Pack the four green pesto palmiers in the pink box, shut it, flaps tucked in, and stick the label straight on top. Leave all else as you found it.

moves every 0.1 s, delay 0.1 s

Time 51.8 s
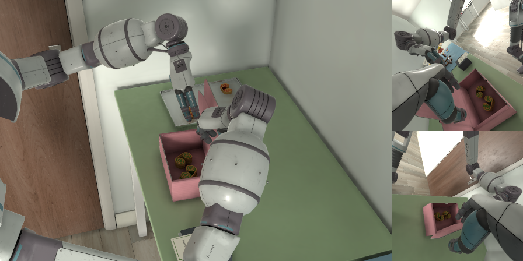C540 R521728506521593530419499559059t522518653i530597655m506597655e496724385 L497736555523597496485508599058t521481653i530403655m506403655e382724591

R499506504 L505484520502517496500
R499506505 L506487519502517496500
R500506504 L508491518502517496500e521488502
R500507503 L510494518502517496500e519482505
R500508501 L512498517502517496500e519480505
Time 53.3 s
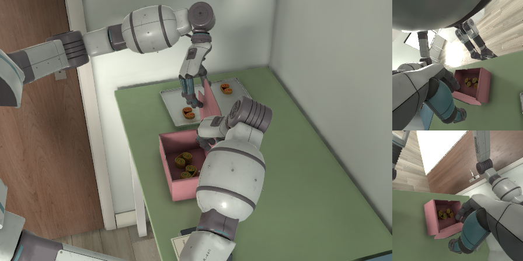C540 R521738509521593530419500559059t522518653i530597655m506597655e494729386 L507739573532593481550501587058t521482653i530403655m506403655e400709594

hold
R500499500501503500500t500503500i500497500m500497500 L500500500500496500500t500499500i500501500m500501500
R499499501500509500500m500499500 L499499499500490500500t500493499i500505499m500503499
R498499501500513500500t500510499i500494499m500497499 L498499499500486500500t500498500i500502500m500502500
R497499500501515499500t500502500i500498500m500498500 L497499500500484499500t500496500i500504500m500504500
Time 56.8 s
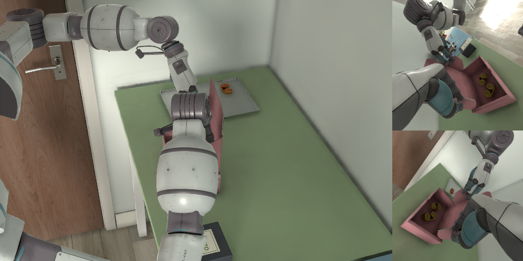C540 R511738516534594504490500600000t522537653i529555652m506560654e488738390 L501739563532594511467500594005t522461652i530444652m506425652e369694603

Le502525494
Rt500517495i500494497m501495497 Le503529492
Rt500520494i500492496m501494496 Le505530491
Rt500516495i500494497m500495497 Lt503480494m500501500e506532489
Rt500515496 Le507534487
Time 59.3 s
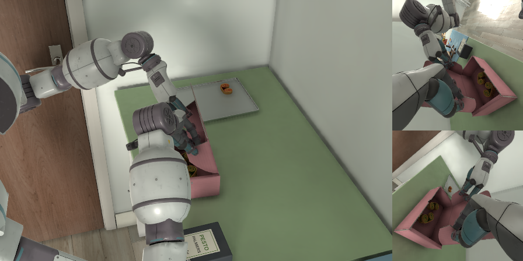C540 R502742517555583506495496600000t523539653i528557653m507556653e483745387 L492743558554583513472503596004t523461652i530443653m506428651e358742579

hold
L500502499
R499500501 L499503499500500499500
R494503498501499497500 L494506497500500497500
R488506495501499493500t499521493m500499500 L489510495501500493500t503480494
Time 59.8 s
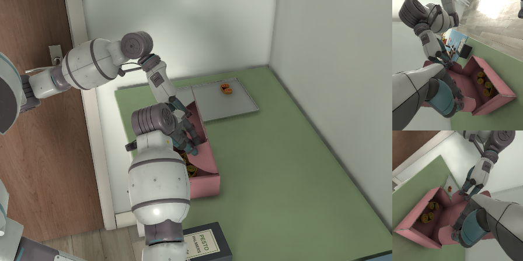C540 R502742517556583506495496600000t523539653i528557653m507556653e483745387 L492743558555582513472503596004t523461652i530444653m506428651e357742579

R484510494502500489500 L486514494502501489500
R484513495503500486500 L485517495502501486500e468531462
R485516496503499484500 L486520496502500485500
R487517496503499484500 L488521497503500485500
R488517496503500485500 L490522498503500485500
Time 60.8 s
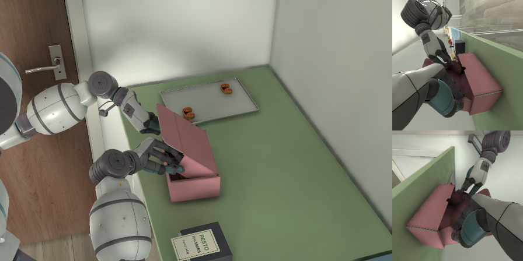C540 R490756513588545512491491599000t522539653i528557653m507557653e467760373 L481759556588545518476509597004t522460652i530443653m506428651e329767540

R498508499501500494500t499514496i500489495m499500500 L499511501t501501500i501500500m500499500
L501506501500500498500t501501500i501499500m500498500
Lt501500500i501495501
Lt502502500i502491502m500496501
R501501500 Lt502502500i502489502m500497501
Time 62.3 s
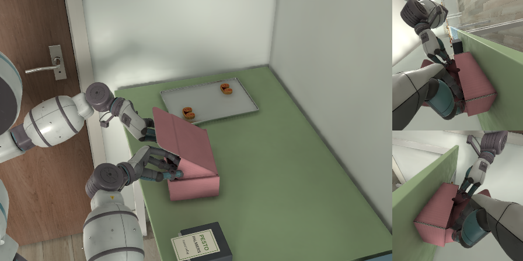C540 R490760512592536513490490599000t521539653i529555652m506559654e463763370 L481763556592536518477510597013t522466653i531438653m506428651e328770531

L500499503501501500500t500501500i500493501m500495501
Rt503521493 L499499506502502501500t499502500i500487501m500493502
L495497507502503501500i499484501m500493502
L490494506i499487501m500495501
L481489502501502500500t500499501m500497501
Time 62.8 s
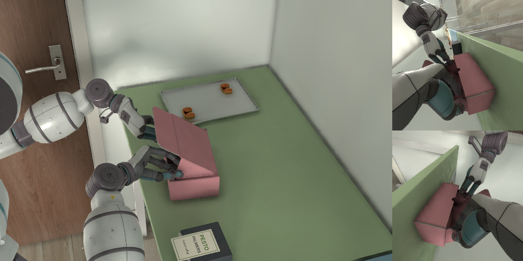C540 R490760512592536513490490599000t521539653i529555652m506559654e463763370 L479762559592536516480508598025t522468653i530424654m506421653e328769534

L472484498
L467482499498498502500t500498500
L467482505494495506500i500499500
Rt503518495i499489495m500497499 L472484511491494509500
Rt503514496i499491496m500498499 L479487517489492510500
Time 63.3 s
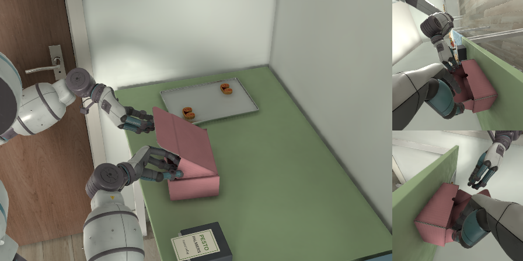C540 R490760512592536513490490599000t521539653i529555652m506559654e463763370 L463754560589542517476511596027t522466653i530419654m506418654e316764533

Ri498492496 L486490521489491511500
Rt503517495i497491496m501497499 L491491521489491512500t500501500i500499500m500499500
Rt503515496m501498499 L495491520489491512500t500505500i500495500m500495500
Rt503515496i501489495m500497499 L498491519489490512500t500508500i500492500m500492500
Rt503514496i501490496 L501492518489490512500t500510500i500490500m500490500
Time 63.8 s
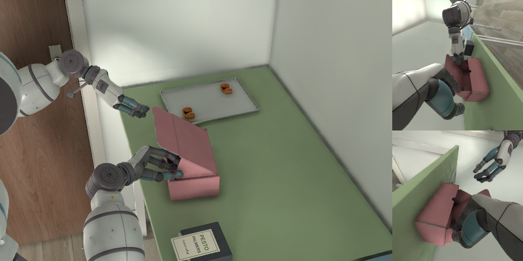C540 R490760512592536513490490599000t521539653i528556652m506560654e463763370 L456749571574565520457523587033t522469653i530415654m506415654e311754544

Rt503516496m500497499 L504492517489491512500t500511500i500489500m500489500
Rt503518494i496490495m501497498 L508492515489491512500t500511500i500489500m500489500
Rt503516496i499491496m501497499 L510492512490490512500t500511500i500489500m500489500
Rt503515496i498492496m500498499 L512494509490490512500t500511500i500489500m500489500
Rt503518495i497492496m500497499 L514494507490490512500t500511500i500489500m500489500
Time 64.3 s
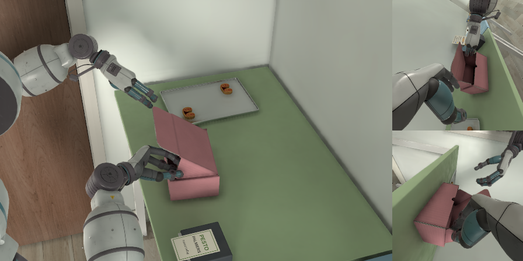C540 R490760512592536513490490599000t521538653i531554652m506559654e463763370 L459745579552584517436526572066t521485653i530398654m506398654e315744560

Rt504520494i499489495 L517494505490490512500t500510500i500491500m500490500
Rt504515496i500492496m500498499 L520495503490490513500t500507500i500494500
Ri500491496 L521497501490490513500
L522497499491490512500
Rt505518495i500490496m500497499 L523498497491490512500
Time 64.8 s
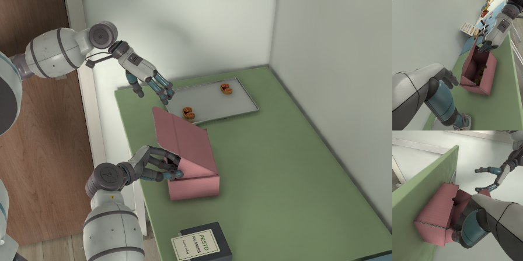C540 R490760512592536513490490599000t521538653i529555652m506559654e463763370 L468744580527596507418520553089t521497653i530387654m506387654e327731578

Rt505520494i500489495m501496498 L524498496490491512500
Rt505518495i500490495m501497498 L526499496490491512500
Rt504516495 L526499495491490513500
Rt504518494i499489494m500496498 L525499495491490512500
Rt505520494i502487494 L524500494491491511500
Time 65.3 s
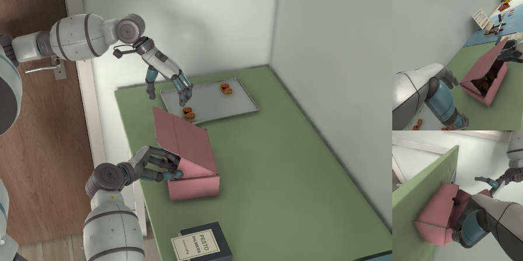C540 R490760512592536513490490599000t521539653i527556652m506560654e463763370 L479743578505600495407506536090t521497653i530387654m506387654e343712594

Rt505519494 L521501494492492510500e528459518
Rt505521494i499486494m501495498 L517500496494493508500
Ri500486493 L515500496495494506500e521500503
Re504498500 L514502496495495506500e523523497
L516502495494494507500e527528494
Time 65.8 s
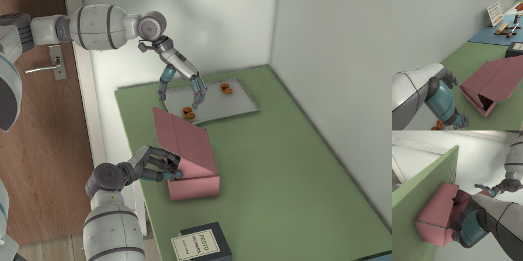C540 R490760512592536513490490599000t521539653i530555652m506559654e463763370 L489743575488597481403492522090t521497653i530387654m506387654e358697601

L519502494493493509500e532525494
Rt505519494i498488494 L521502493493492510500e536523493
Rt504516495i498489495m500496498 L523504492492491511500
Rt505519494i498488494 L524503491492490512500
Rt504517495i495490495 L523505491492490513500
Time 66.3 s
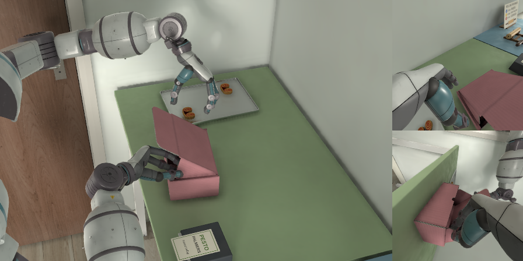C540 R490760512593536513490490599000t522539653i534555652m507559654e464762370 L500744570473589464404475509090t521497653i530387654m506387654e376711597

Rt504516495m500497498 L523506490491490513500
L522507490491490513500
Rt506518495i502488495m500496498 L519509489492490513500
Rt506520494i502486494m500495498 L517509489492490512500
Rt506521493 L515511489492490512500
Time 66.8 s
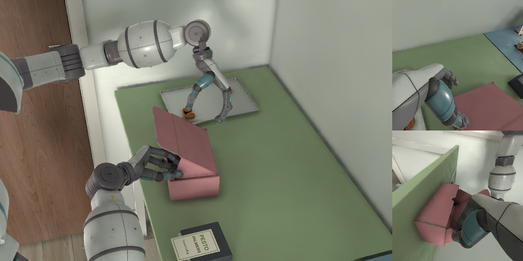C540 R490760512592536513490490599000t521539653i529556653m506560654e464762370 L511748563461573444413451497090t521497653i530387654m506387654e396719591

L512514489492490513500
L508517488492490513500
L502518488492490512500
L496519486493491511500
L489518484496494507500
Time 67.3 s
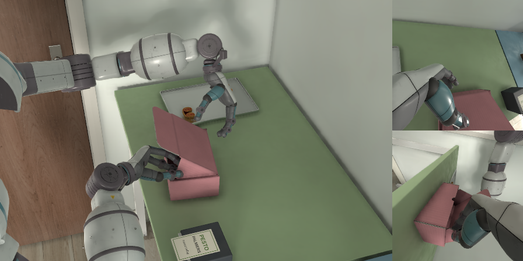C540 R490760512592536513490490599000t521539653i529555652m506559654e464762370 L515755556458553426429431491090t521497653i530387654m506387654e406725585

L486514484498497503500
L491507490
hold
Rt505515496i500492496m500498499
L500501501
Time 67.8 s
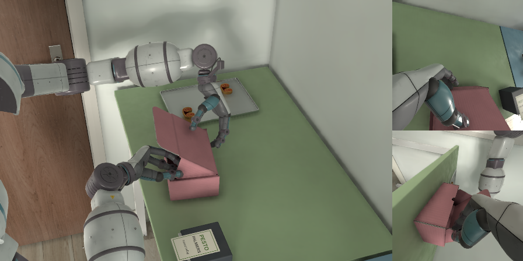C540 R490760512592536513490490599000t521538653i529555652m506559654e464762370 L511760550459549423432427490090t521497653i530387654m506387654e401728585

R501500500500500501500t506517495i499490495m500497498
R501498500499500503500t506519494i498488494m501496497
R502495500499500504500t505521493i497487493m501495497
R503492500499500506500i499486493
R503491500499500507500t504515496i501489495m500496498
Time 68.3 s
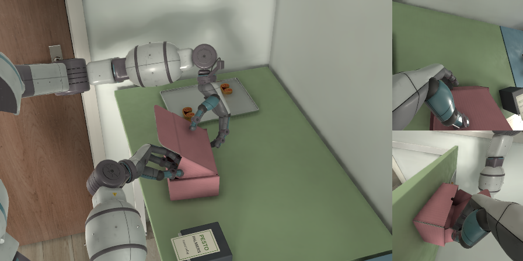C540 R490759512591539513490491599000t522539652i528556652m506560654e465761370 L510760551459549423432427490090t521497653i530387654m506387654e401728585

R502491501499500506500t501504500i500497499m500499500
R501494501499500504500t500499500i499500500m500501500
R500497499i497501500
R499498498499501501500t500500499i499501500
R498498497t500499500i500501500m500501500
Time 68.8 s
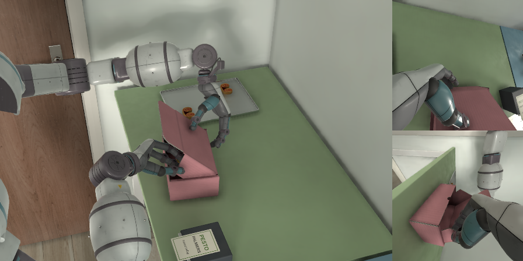C540 R491756512587547512491491599002t521537653i529557653m506561654e468759372 L511760551459549423432427490090t522498653i530387654m506387654e401728585

R498498497499500500500t500497500i499505501m500504500
R498499497t500494500i499515501m500510500 L500500500
R496498498499500500500t500492500i500522501m500515500
R490493497t500490500i501521500m500518500
R483487496t500494501i502513501m500513501
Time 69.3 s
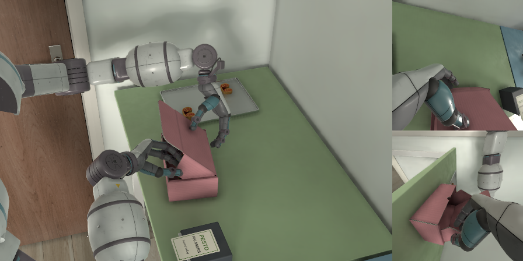C540 R489755510587548511491493599024t521530653i528575654m506574654e468759372 L511760551459549423432427490090t522498653i530387654m506387654e401728585

R476483495t500498501
R473481496500500501500t500501500e498503514
R476481499499500507500t500503500m500501500e501501520
R482483501497500512500t500503500e502499524
R487485503496500516500t500503500e502498526
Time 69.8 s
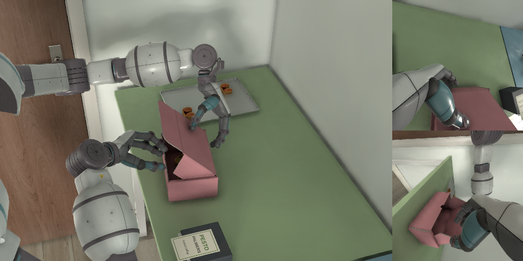C540 R476745509584554511491493599036t521527653i530584655m506584655e468760378 L510760550459549423432427490090t522498653i530387654m506387654e401728585

R490486505497500518500t500499500i500503500m500504500e501497526
R492487506497500519500t500495500i500507500m500507500
R493488506497500519500t500491500i500509500m500510500
R494488506497500519500t500490500i500511500m500510500
R495488506497500518500t500489500i500511500m500511500e502495524
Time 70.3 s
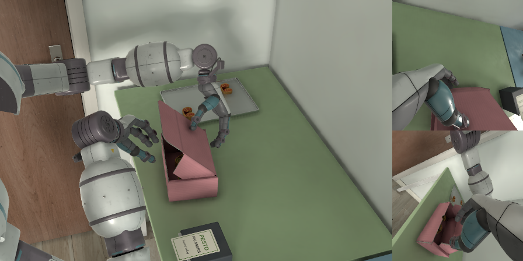C540 R470739512561579508492496600050t521522653i530592655m506593655e468759391 L511760551459549423432427490090t522498653i530387654m506387654e401728585

R495488506497500518500t500489500i500511500m500511500e514485517
R496489506497500519500t500488500i500511500m500511500e525475510
R498489506497500519500t500488500i500511500m500511500e529471505
R499489506497500519500t500489500i500511500m500511500e528470502
R499489507497500519500e526470499
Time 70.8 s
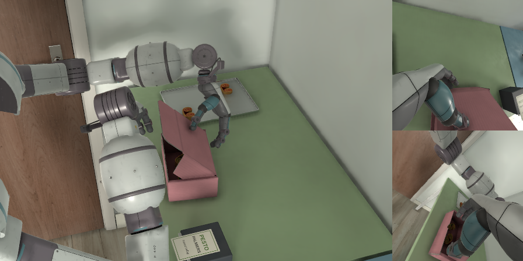C540 R467734514533594504493499600082t521507654i530608655m506608655e477750400 L511760551459549423432427490090t522498653i530387654m506387654e401728585

R499489507498500519500t500497500e524470497
R500490507498500519500e518478498
R502490507498500519500e509488503
R503490507498500519500e509486502
R503490507497500519500e508488502
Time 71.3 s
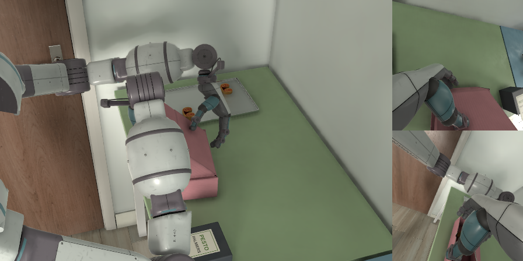C540 R465728518495600499492501600095t521500654i530615655m506615655e488736400 L511760551459549423432427490090t522498653i530387654m506387654e401728585

R503490507497501519500e501496507
R503492508497501519500
R504492508498501518500
R506493508497501518500
R507495508497501519500e503494503
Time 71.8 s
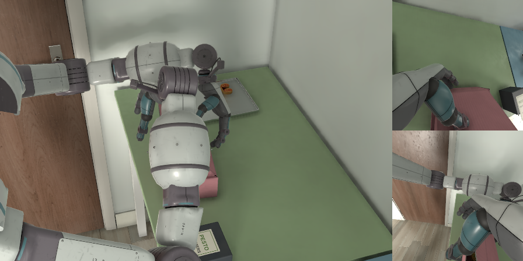C540 R465722522460592495493503600095t521500654i530615655m506615655e488734404 L511760551459549423432427490090t522498653i530387654m506387654e401728585

R508497508497501518500e505492500
R510498506497501515500e500498503
R508500505498501511500
R504500503
R501500501500500501500
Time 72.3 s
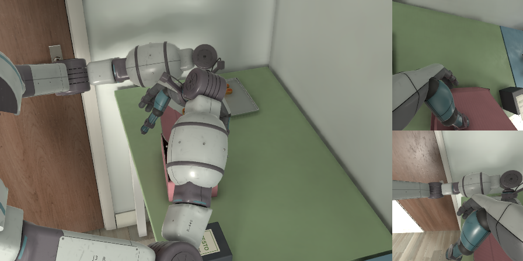C540 R468720525437577491493505600095t521500654i530615655m506616655e488733407 L511760551459549423432427490090t522498653i530387654m506387654e401728585

hold
hold
R507507499
R512514499
R507518499 L500501500500500501500
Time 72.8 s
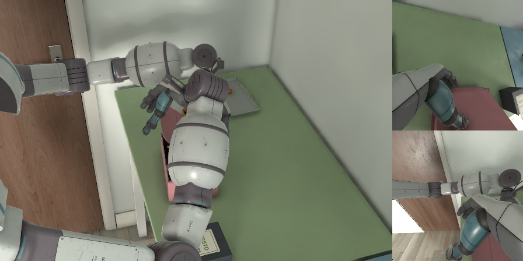C540 R470722525437577491493505600095t521500654i530615655m506616655e488734407 L510760551459549423432427490090t522498653i530387654m506387654e401728585

R499517499
R495516499500501498500 L499499500499500501500
R496515499500501496500 L498499500499500502500
R497516499501500495500 L499500500500500502500
R499518499501500494500 L500500500500500503500
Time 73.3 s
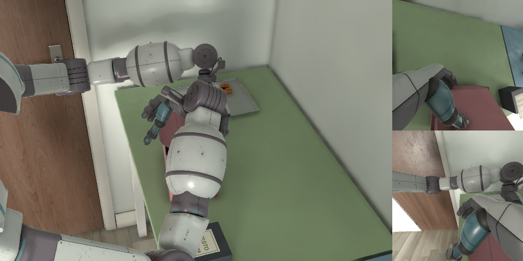C540 R470730525439579492493505600096t521500654i530615655m508616655e486737404 L510759551458547422434426490091t522498653i530387654m506385654e402728585

R500520500500501492500m497500500 Lm499503500
R501521500500502489500 L500501499500501503500m499505501
R501524500500502488500 L499502499499501504500m498507501
R502524500500502489500m493501500 Lm497510501
R503525500499503489500 Lm497512501
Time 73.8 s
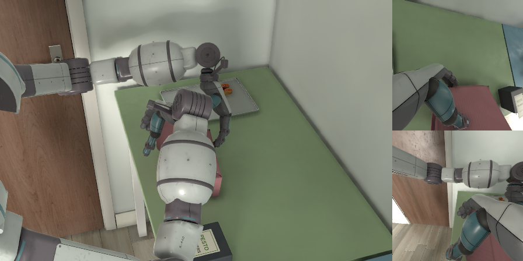C540 R468740525453588495492502600095t521500654i530615655m511615655e485740400 L511759551457546423436424490094t521498653i530387654m508379654e404727584

R504525501500503489500m492501500 Lm497513501
R504523501500503490500 L497502499500500501500m498511500
R506521501500502491500m495501499 Lm498511499
R508518501501502492500 L497501499500500499500t498497500
R510517501501502492500 L497501499500500498500
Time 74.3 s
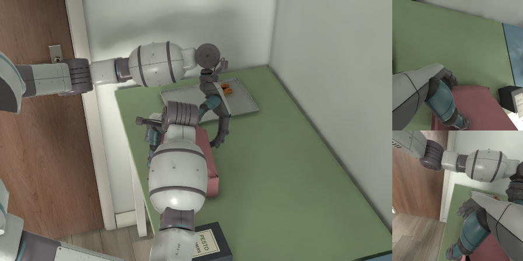C540 R470754525472596496493502600095t521500654i530615655m503615654e484742396 L510759551457546422436424491091t523499653i530387654m505388655e403728584

R511514502501501493500m499501500 L497501499501500498500t498497500m500506500
R512511502501501495500m499501500
R508506501m500501500 Lt497497501m501503500
Rm500502500 Lt497497501m501502500
Rm501501500 Lm501501500
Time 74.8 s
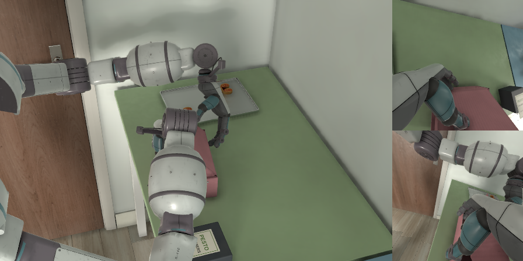C540 R475760525481598498494501600095t521500654i530615655m503616654e483743394 L510759551458547423434425490088t522498653i530387654m505392654e402728585

Rm501501500 Lt497497500m501499500
Rm501501500 L498502499500500499500t497497500m500498500
R502500500500500499500m501501500 L497502499500500497500m500498500
R504499500500499497500 L496503499501500494500t497497500m500497500
R502499500501500495500 L495504499502500492500m500497500
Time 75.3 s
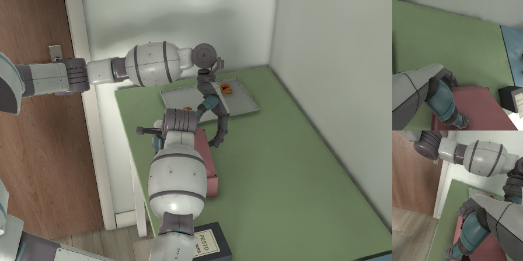C540 R476760525482598498494501600095t521500654i530615655m506616654e484743394 L510759551459548423433427490088t523497654i530387654m506390654e401728585

R500499500502501492500 L494505498502500490500t495497499
R498500500502501490500 L494505498502500490500t494496499
R498500500503500489500 L494504499502500490500
R497501500503500488500 L495505499501500490500t494496500
R496502500502501487500 L495505499501500490500t494496500
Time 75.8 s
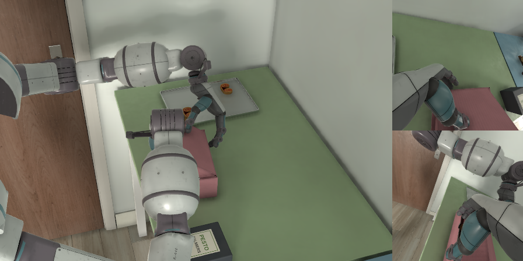C540 R476760525499600500493500600096t521500654i530615655m506616654e484742392 L507761550467556424422439488090t523498653i530387654m506387654e392729587

R495502500502501486500 L495504499501500490500t494496500
R494503499503500487500 L496504500501500491500
R496502499502500492500 L498503500501500495500
L499502499
Rm500499500
